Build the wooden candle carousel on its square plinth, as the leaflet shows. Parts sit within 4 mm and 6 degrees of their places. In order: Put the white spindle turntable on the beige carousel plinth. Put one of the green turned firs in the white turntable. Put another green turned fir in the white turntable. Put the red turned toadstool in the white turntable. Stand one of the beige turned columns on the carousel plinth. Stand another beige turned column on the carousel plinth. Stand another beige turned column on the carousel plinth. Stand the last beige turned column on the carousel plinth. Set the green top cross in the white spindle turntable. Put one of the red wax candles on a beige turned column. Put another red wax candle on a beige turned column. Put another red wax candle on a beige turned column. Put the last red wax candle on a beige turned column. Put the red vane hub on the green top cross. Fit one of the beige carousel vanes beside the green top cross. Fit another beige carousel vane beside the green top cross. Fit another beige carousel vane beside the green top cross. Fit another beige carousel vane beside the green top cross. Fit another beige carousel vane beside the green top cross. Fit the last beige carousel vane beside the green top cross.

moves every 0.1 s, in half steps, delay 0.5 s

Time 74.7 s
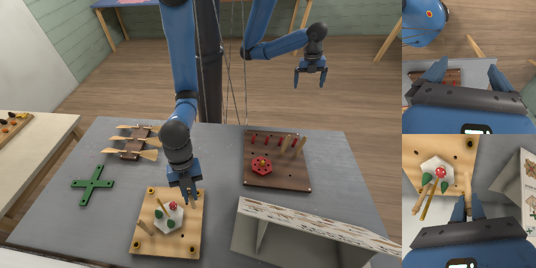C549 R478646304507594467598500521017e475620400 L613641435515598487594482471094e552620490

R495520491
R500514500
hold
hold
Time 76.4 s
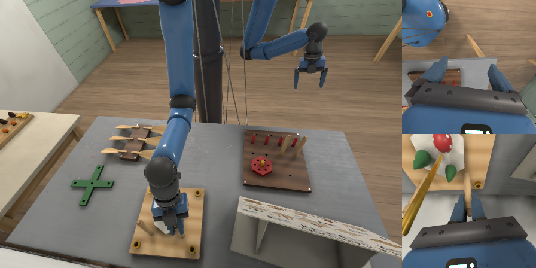C549 R468656286504594465599500510017e472615385 L613641435515598487594482471094e552620490

hold
hold
hold
hold
hold
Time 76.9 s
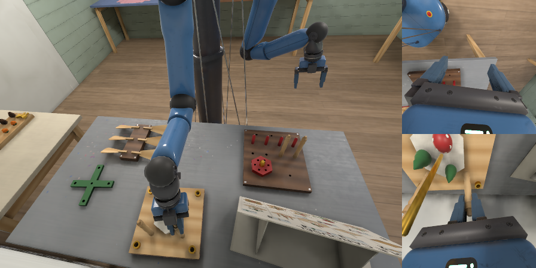C549 R468656286504594465599500510017e472615385 L613641435515598487594482471094e552620490

hold
R500484500
R500468500
R500450500
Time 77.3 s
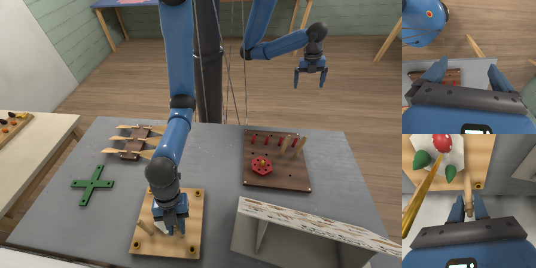C549 R468657286504594465599500510025e472615385 L613641435515598487594482471094e552620490

R506438504
R532444522500494500500
R561458544500486500510
R581474558500484500500
R589486563500484500500
